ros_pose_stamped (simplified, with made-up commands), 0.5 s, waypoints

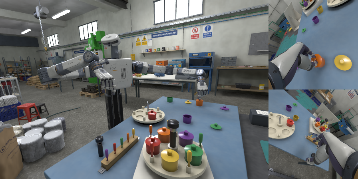R 499 -220 238, 0 0 -100, 91 42 0, 47, tips 15 4 124, 15 89 125, 6 43 74, -10 40 66, -22 39 60. L 544 537 63, 0 -1 -100, -70 71 -1, 3, tips 15 -33 124, 16 -58 125, 7 -45 63, -10 -43 56, -22 -42 51. Base. Camera 1217 -420 416, -87 44 -23, 47 88 -5
right_pose: {position: {x: 0.4993, y: -0.2198, z: 0.2379}, orientation: {x: 0.538, y: 0.843, z: 0.001, w: 0.002}}
right_gripper: {position: 0.0474}
right_thumb: {thumb_x: 0.0152, thumb_y: 0.0038, thumb_z: 0.1243}
right_index: {index_x: 0.0152, index_y: 0.0891, index_z: 0.1254}
right_middle: {middle_x: 0.0059, middle_y: 0.0433, middle_z: 0.0740}
right_ring: {ring_x: -0.0102, ring_y: 0.0404, ring_z: 0.0659}
right_little: {little_x: -0.0217, little_y: 0.0388, little_z: 0.0598}
left_pose: {position: {x: 0.5438, y: 0.5375, z: 0.0632}, orientation: {x: -0.380, y: 0.925, z: -0.003, w: 0.001}}
left_gripper: {position: 0.0032}
left_thumb: {thumb_x: 0.0152, thumb_y: -0.0334, thumb_z: 0.1240}
left_index: {index_x: 0.0158, index_y: -0.0583, index_z: 0.1251}
left_middle: {middle_x: 0.0068, middle_y: -0.0449, middle_z: 0.0627}
left_ring: {ring_x: -0.0104, ring_y: -0.0433, ring_z: 0.0557}
left_little: {little_x: -0.0221, little_y: -0.0419, little_z: 0.0510}
base: {forward: 0.0000, left: 0.0000, turn_left: 0.000}

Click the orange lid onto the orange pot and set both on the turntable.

right_pose: {position: {x: 0.4994, y: -0.2199, z: 0.2377}, orientation: {x: 0.538, y: 0.843, z: 0.001, w: 0.002}}
right_gripper: {position: 0.0473}
right_thumb: {thumb_x: 0.0152, thumb_y: 0.0039, thumb_z: 0.1243}
right_index: {index_x: 0.0152, index_y: 0.0888, index_z: 0.1254}
right_middle: {middle_x: 0.0057, middle_y: 0.0434, middle_z: 0.0738}
right_ring: {ring_x: -0.0103, ring_y: 0.0405, ring_z: 0.0660}
right_little: {little_x: -0.0214, little_y: 0.0387, little_z: 0.0599}
left_pose: {position: {x: 0.5442, y: 0.5382, z: 0.0507}, orientation: {x: -0.380, y: 0.925, z: -0.003, w: 0.001}}
left_gripper: {position: 0.0002}
left_thumb: {thumb_x: 0.0162, thumb_y: -0.0463, thumb_z: 0.1198}
left_index: {index_x: 0.0175, index_y: -0.0467, index_z: 0.1210}
left_middle: {middle_x: 0.0068, middle_y: -0.0443, middle_z: 0.0629}
left_ring: {ring_x: -0.0102, ring_y: -0.0428, ring_z: 0.0558}
left_little: {little_x: -0.0217, little_y: -0.0419, little_z: 0.0511}
